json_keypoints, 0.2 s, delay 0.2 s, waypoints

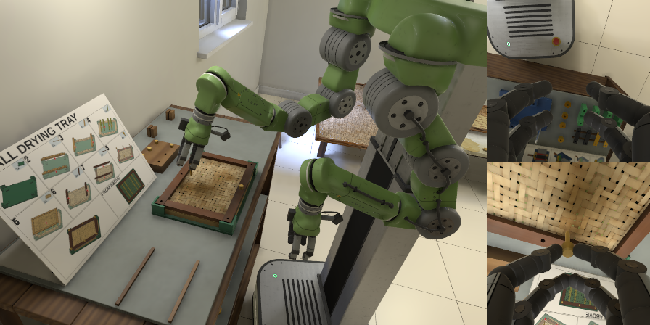R 526 13 124, 29 3 -96, -12 99 0, 9, tips 18 -13 147, 18 12 147, -18 6 146, -18 -6 146. L 193 191 -10, 0 0 -100, 7 100 0, 35, tips 19 25 146, 18 -25 147, -18 -25 147, -18 25 147. Base. Camera 410 785 665, -6 -83 -56, -100 0 10
{"right": {"points": [490.9, 9.0, 239.1, 527.9, -1.9, 124.5, 524.4, 27.2, 124.4], "thumb": [18.4, -13.1, 146.5], "index": [18.4, 12.3, 146.6], "middle": [-18.4, 6.4, 145.7], "ring": [-18.4, -5.7, 145.7]}, "left": {"points": [192.4, 191.1, 110.3, 194.7, 218.3, -9.7, 190.7, 163.7, -9.7], "thumb": [18.7, 25.3, 146.3], "index": [18.4, -25.4, 146.7], "middle": [-18.4, -25.4, 146.6], "ring": [-18.4, 25.2, 146.5]}, "base": [0.0, 0.0, 0.000]}

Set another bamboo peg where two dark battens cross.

{"right": {"points": [449.9, 56.7, 237.6, 486.5, 59.7, 122.9, 479.8, 78.5, 122.9], "thumb": [18.4, -6.2, 143.6], "index": [18.4, 1.5, 142.6], "middle": [-18.4, -1.3, 142.0], "ring": [-18.4, 2.0, 142.1]}, "left": {"points": [192.6, 191.0, 110.3, 194.9, 217.6, -9.8, 190.8, 163.8, -9.6], "thumb": [18.7, 24.6, 146.4], "index": [18.4, -25.3, 146.6], "middle": [-18.4, -25.7, 146.5], "ring": [-18.4, 25.1, 146.5]}, "base": [0.2, -0.1, 0.000]}
